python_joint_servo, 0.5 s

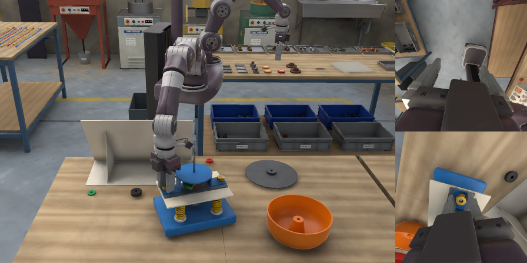R joints 86 57 17 54 0 51 35, 99 -718 144, 0 0 -100, -86 52 0, 32. L joints 18 17 1 112 0 50 -18, 399 300 333, 0 0 -100, 0 -100 0, 94. Torso joints 839. Base. Camera 443 -1801 914, -19 87 -45, 97 22 2
right.servo_j([1.498, 0.994, 0.299, 0.946, 0.001, 0.898, 0.617])
right.gripper.move(0.032)
left.servo_j([0.322, 0.299, 0.012, 1.962, 0.000, 0.870, -0.322])
left.gripper.move(0.094)
torso.move(0.839)
base.move(0.000, 0.000, 0.000)

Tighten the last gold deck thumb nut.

right.servo_j([1.498, 0.996, 0.298, 0.944, 0.002, 0.903, -0.548])
